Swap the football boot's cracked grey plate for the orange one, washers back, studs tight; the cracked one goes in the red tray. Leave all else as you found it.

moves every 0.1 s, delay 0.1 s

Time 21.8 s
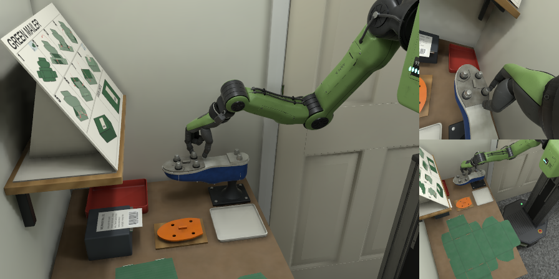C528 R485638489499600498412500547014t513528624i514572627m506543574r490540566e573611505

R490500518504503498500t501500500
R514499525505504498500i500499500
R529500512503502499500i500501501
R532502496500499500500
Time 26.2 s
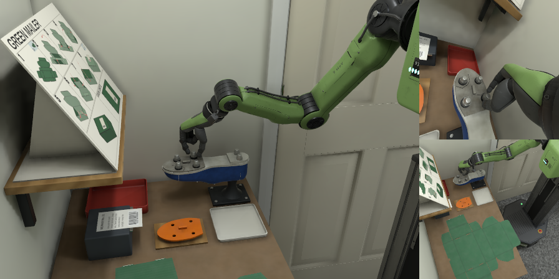C528 R482637491500600500412500548012t515528624i515566626m506543574r490540566e570610505

R500500499
hold
hold
R504501507501502500500
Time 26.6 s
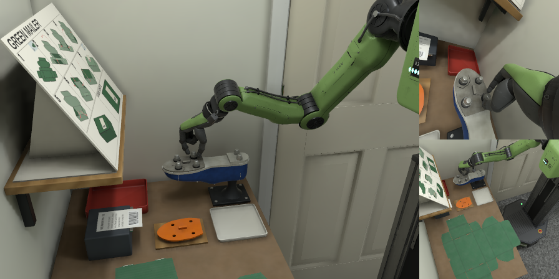C528 R482637491500600500412500548012t515528624i515566626m506543574r490540566e570610505

R509501512502503499500
R514500506
R515500494499500501500
R502500482497497502500
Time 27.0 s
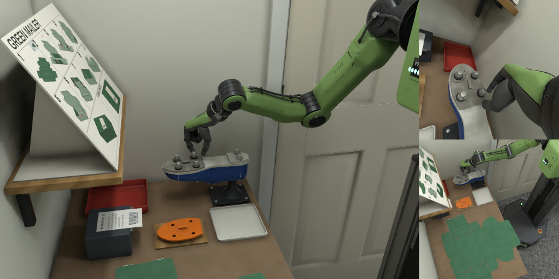C528 R487637493501600502413500550012t515528624i515566626m506543574r490540566e573610508

R484500478496496503500
R470499488497498502500
R470500504501500499500i501492498
R490499518504502498500i500498499
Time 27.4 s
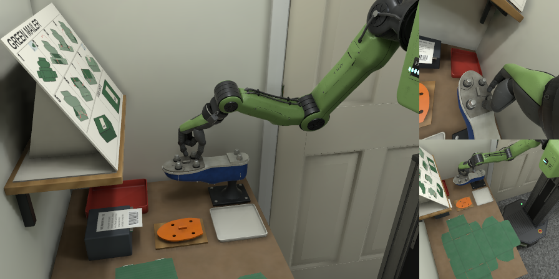C528 R480638488499600498412500547012t515528624i515566626m506543574r490540566e570611504

R514499524505504498500
R529500513
R532502496500500500500
R511502482496497502500t492502499
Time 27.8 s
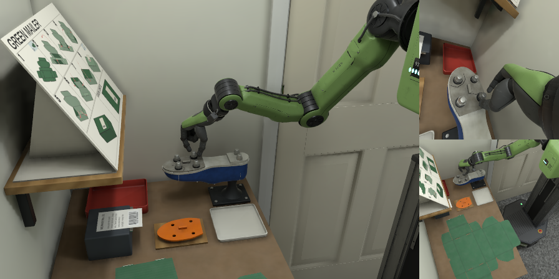C528 R485637493501600502414500550012t518527625i515565625m506543574r490540566e571609507

R486501477495496502500t498501500
R470500487
R470501502501500499500t501500500i501494499
R491499518504502498500i500498500
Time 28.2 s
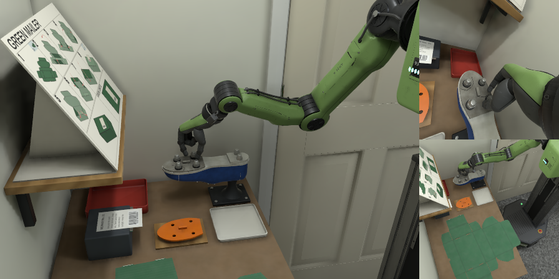C528 R479638488499600498412500548012t514528624i515567625m506543574r490540566e570611504

R514499524505504498500
R529500512503502499500
R532502496500499500500t490500500
R512502483497497502500t489502500
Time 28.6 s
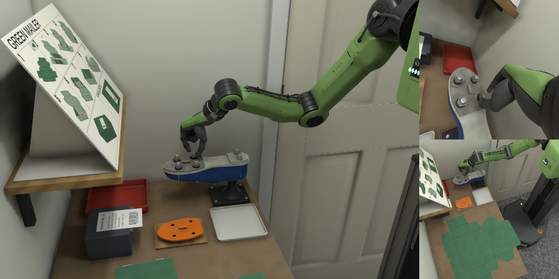C528 R485637493501600502413500550012t519527624i515566625m506543574r490540566e570609507

R487500477495496502500t497501500
R470500487t499500500
R470501502501500499500i501493499
R491499518504503498500i500498500
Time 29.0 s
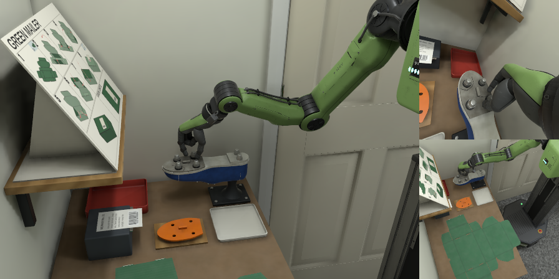C528 R479638488499600498412500547012t514528624i515566626m506543574r490540566e570611504

R514499524505504498500
R529500512503502499500
R532501496500499500500t490502500
R511501483496497502500t491503499
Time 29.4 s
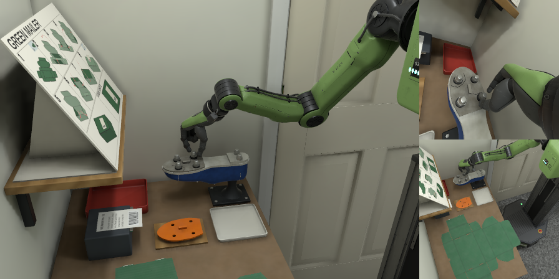C528 R485637493501600502413500550013t518526625i515566626m506543574r490540566e571610507

R487501477495496502500t498501500
R470500487
R470500502501500499500t501500500i501494498
R491499518504503498500
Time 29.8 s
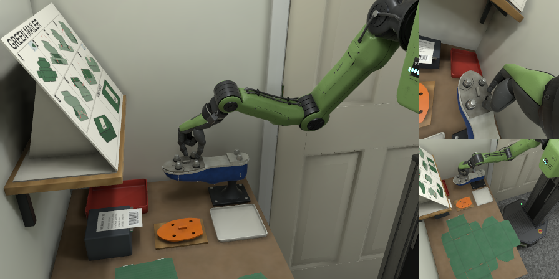C528 R479637488499600498412500547012t514528624i515566626m506543574r490540566e570611504

R515499524505504498500i500499500
R529500512503502499500i500501501
R532503496500499500500t489501500
R511502483496497502500t491502500
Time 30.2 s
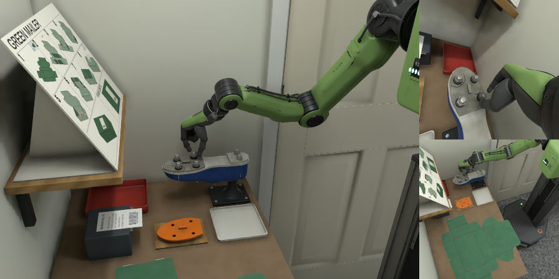C528 R485637493501600502413500550013t518527624i515566626m506543574r490540566e571609507

R487500477495496502500t498500500
R470500487
R470500503501500499500t501500500i501493499
R491499519504503498500i500498499
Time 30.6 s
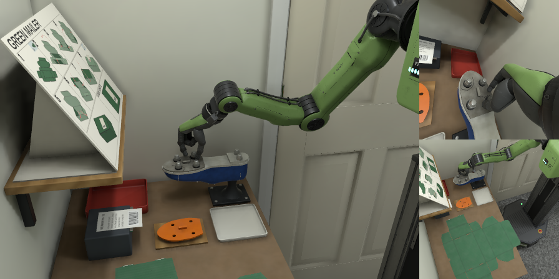C528 R479638488499600498412500547012t514528624i515567626m506543574r490540566e570611504

R514499525505504498500
R529500512503502499500
R532502495500500500500t490501500
R512502482496497502500t492502499
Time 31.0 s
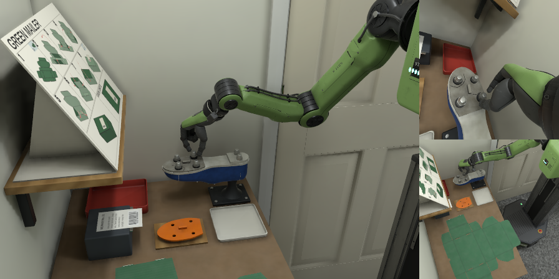C528 R485637493501600502413500550013t518527625i515565625m506543574r490540566e571609507

R487501477495496502500t498501499
R470500487t499500500
R470500503501500499500i501493499
R491499519504502498500i500498500
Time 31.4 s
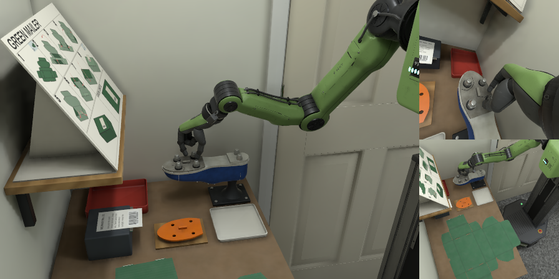C528 R479637488499600498412500547012t514528624i515567625m506543574r490540566e570611503

R513499525505504498500
R521500516
R518503505t490502500
R505504495499499501500t492505499
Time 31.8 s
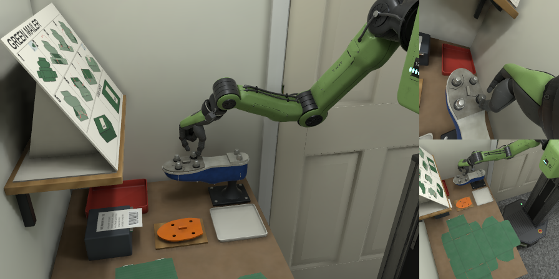C528 R483637494501600502414500551014t517526625i515566625m506543574r490540566e570609507

R496503488498497501500t498502499
R495502488498498501500
R498500494t501500500
hold
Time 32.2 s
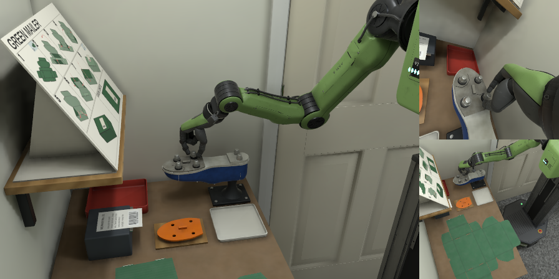C528 R482638491500600500413500549011t514529624i515566625m506543574r490540566e571610506

R500500500
Rt500503500i500496500
Rt500504500i500495500
Rt500504500i500495500
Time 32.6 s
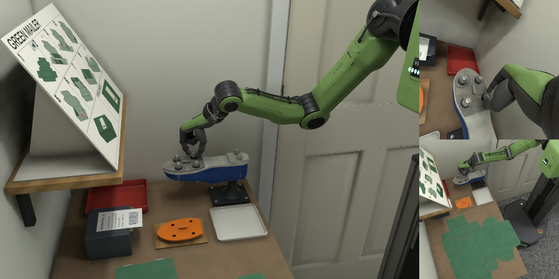C528 R482638491500600500413500549009t515529624i515564625m506543574r490540566e571610505

Rt500499500i500495500
Ri501495500
Rt500504499i500497499r500500499
Rt501509498i501494497m500500498r500500498
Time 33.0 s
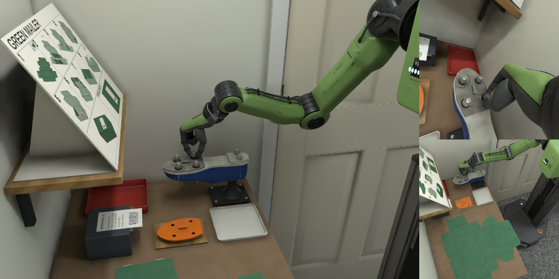C528 R482638491500600499413500548007t515529624i516559626m506543574r490540566e571610505

R501500500t501513497i502490496m500500497r500500497
Rm500500497r500500497
R500499500m500500497r500500497
R500498500m500500497r500500497
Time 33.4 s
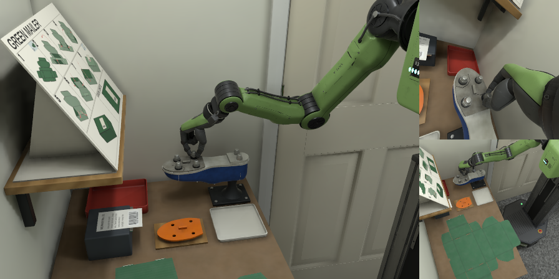C528 R482638491500600500413500549004t515532624i516559625m506544571r490540563e571610506

R500497500i501489496m500500497r500500497
R500497500m500500497r500500497
hold
R500499500i502490497m500500497r500501497
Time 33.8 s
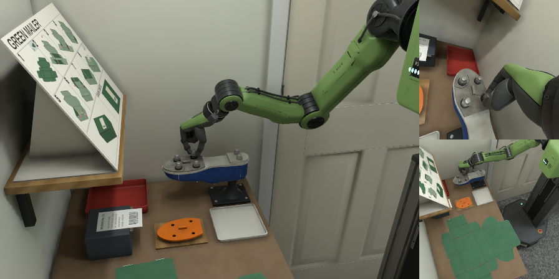C528 R482637491499600500413500549005t515532624i516559625m506544568r490540559e571610506

R500498500500501500500
R500496500m500500497
R500490499500501500500r500501499
R502484496
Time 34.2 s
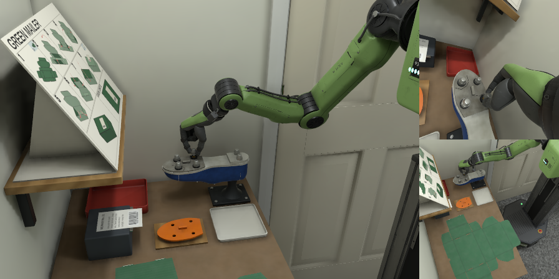C528 R482636491500600500413500549005t515532624i516559625m506544564r490542557e570610506

R507484484500495500500m500501498r500501499
R513488470500488500500
R516495463500484499500
R516499462500482500500
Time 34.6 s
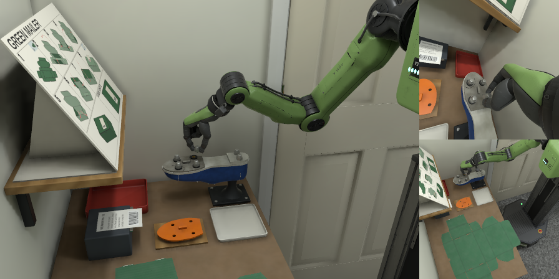C528 R486630483499600500408500540005t515532624i516559625m506545562r490543556e570611503

R516502462500482500500
R516503462500482500500
R516502461500482500500
R517503460500481500500
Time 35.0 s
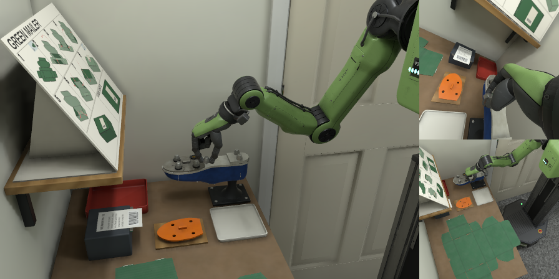C528 R493630467499600500401499514005t515532624i516559625m506545562r490543556e576616494

R518509461500481500500
R519517463500482499500
R520529469500485499500
R520539474499487500500
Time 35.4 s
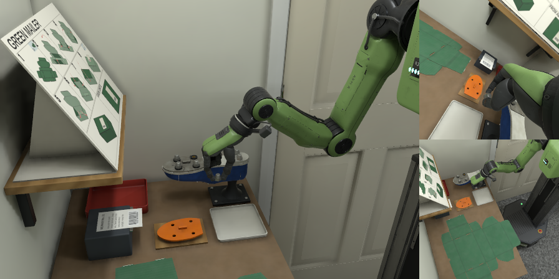C528 R501636451500600500401500486005t515532624i516559625m506545562r490543556e583620482

R519545479499489500500
R517546482500491500500
R511543488500494500500
R506537493
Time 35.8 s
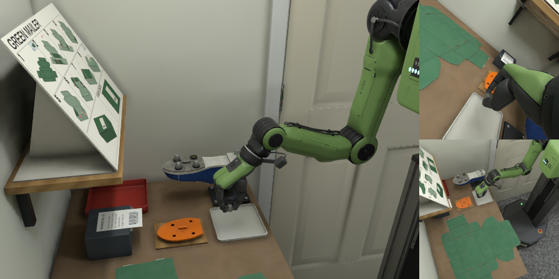C528 R509655443500600500404500471005t515532624i516559625m506545562r490543556e597623476

R502527497
R501518499
R501509500500500501500
hold
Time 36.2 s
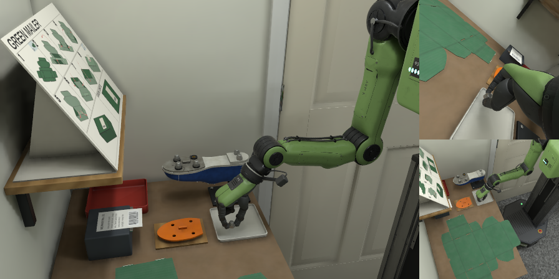C528 R509665442500600500405500470005t515532624i516559625m506545562r490543556e600623476

hold
hold
hold
R499505499
R499511499500500499500
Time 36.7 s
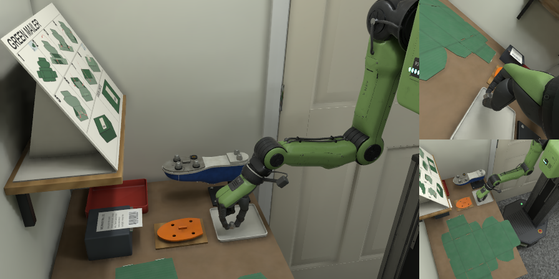C528 R510666442500600500405500470005t515532624i516559625m506545562r490543556e601623476

R499513499t502511497
R499512499
R499508499
R500505500
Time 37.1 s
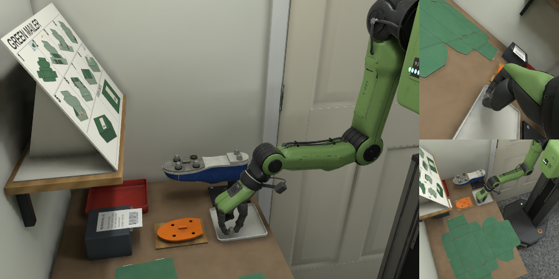C528 R509671442501600500405500470005t515532624i516559625m506545562r490543556e600623475

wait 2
R500500500
hold
Rt501508498i501493498
Rt500503499i500498499
Rt500499500i500501500
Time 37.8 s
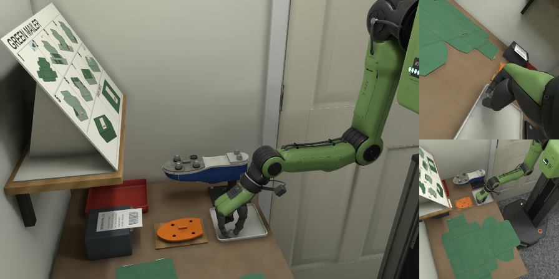C528 R509672442500600500405500470006t516532624i516560625m506545562r490543556e600623475

Rt500498500i500502500
Rt500497500i500503500
Rt500497500
Rt500498500i499503500m500500502r500499502
Rm500499506r500499505
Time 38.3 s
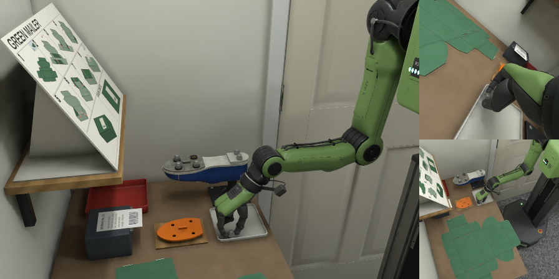C528 R509672442500600500405500470010t515529624i516563625m506545562r490543556e600623475

Ri499502500m500499505r500497506
R500496500m500499507r500498506
R500491500r500499505
R500485500m500500505
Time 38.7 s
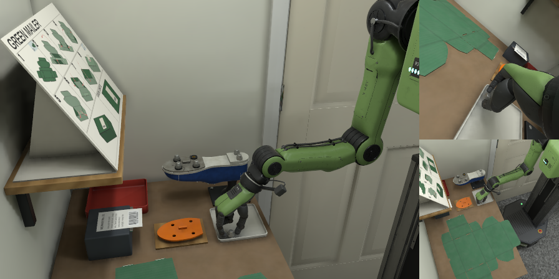C528 R509671442501600500405500470012t515528624i515566625m507544568r490540562e600623475

R500480500m500500502r500501502
R500479500m500500502
R499479500r500500501
R497470502500501500500
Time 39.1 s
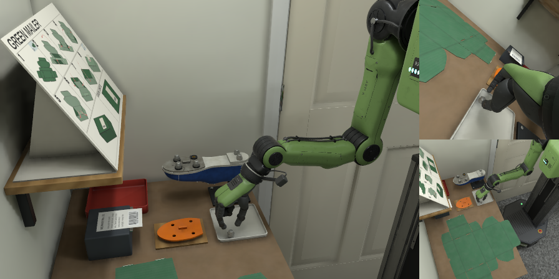C528 R509664442500600500405500470012t515528624i515566625m507543573r490540566e600623475

R494460506500503500500m500500501
R489456511500506500500
R484457516500508499500
R481459520500511499500
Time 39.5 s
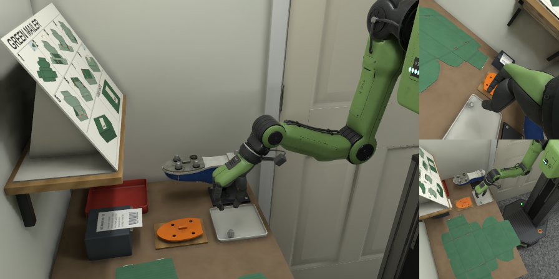C528 R506648444500600500403500475012t515528624i515566625m507543574r490540566e594623477

R479462523500513500500
R479472528500515500500
R480483533501516500500
R480491535501517500500
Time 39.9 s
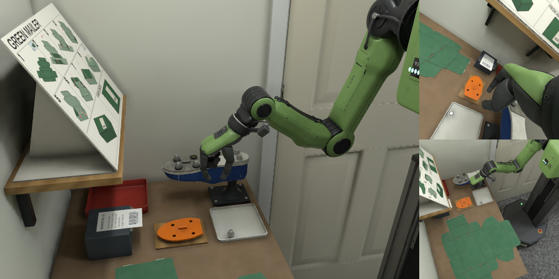C528 R498633454500600499400500493012t515528624i515566625m507543574r490540566e581619483

R480496536500517500500
R480498536500517500500
R481500536501516500500
R485509530501512500500
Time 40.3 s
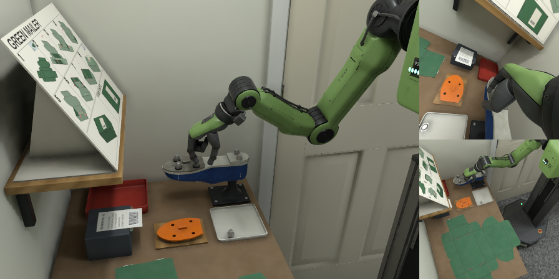C528 R489630469501600499402501519012t515528624i515566625m507543574r490540566e573615493

R490518522500507501500
R495519512
R499514505
R502508505501500500500
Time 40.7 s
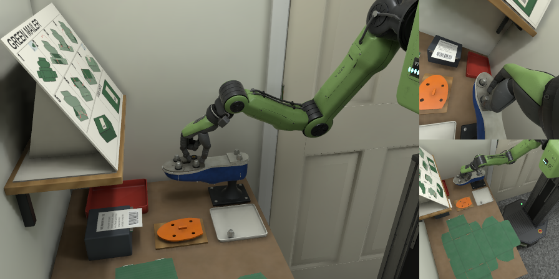C528 R484636478500600500405500531012t515528624i515566625m507543574r490540566e572613498

R503503509502501499500
R502500507
hold
Ri499504501
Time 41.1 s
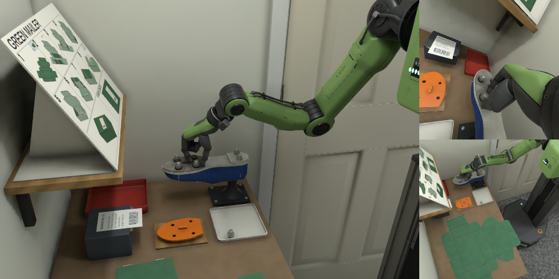C528 R485638480501600501405500531010t515528624i516563625m507543574r490540566e573613500

hold
R501500501i499505501
R510500500
R516501498i498506501
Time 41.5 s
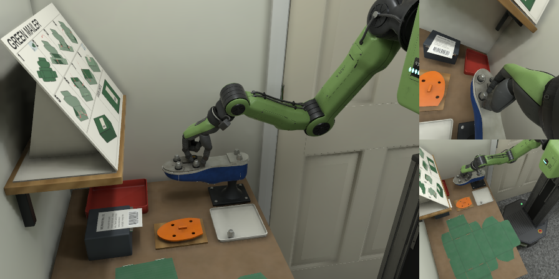C528 R486638481501600502405500531011t515528624i516564625m507543574r490540566e573613500

R505500486497498501500i499502500
R489499476495496502500i500499500
R474500483497497501500i501494499
R470500500501500499500i501492499
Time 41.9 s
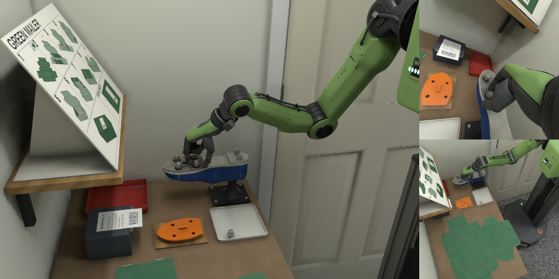C528 R486638475499600497404500528014t515528624i514570626m507543574r490540566e575615498

R486499518504503498500i501497499
R509500526505504499500i500502500
R526501516503502500500t496501500i500503501
R532503502500500500500t489500500
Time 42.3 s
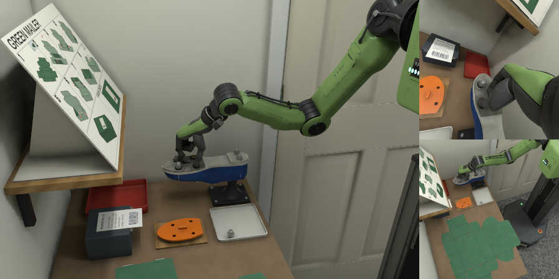C528 R482637480500600502405500532010t529528624i516564625m507543574r490540566e570612498

R516503487497497500500t487500500
R492501476495496501500t497500500
R474501482
R470500497501500500500t501500500i501493498
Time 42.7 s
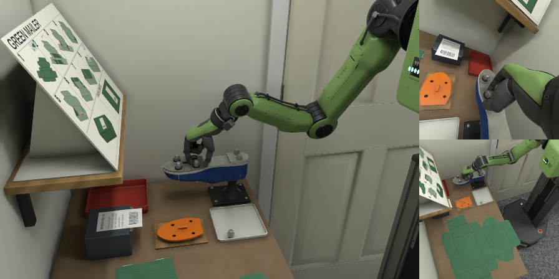C528 R485638476499600497404500529013t514528624i515569626m507543574r490540566e575615498

R487499516504502499500i500498499
R509499526505503499500
R525500517503502499500i499503501
R532502502500500499500t489500500
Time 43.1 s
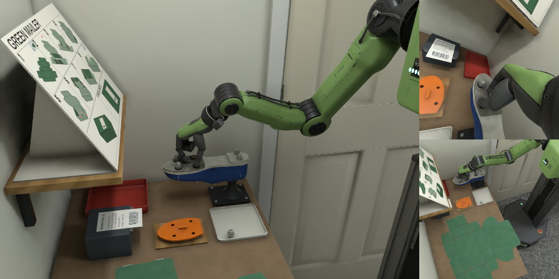C528 R482637480500600502405500531011t528527624i515565625m507543574r490540566e570612498

R516503486497497501500t487502499
R493501475495496501500t497501500
R474500482t500500501
R470499498501500500500t502500501i501493499
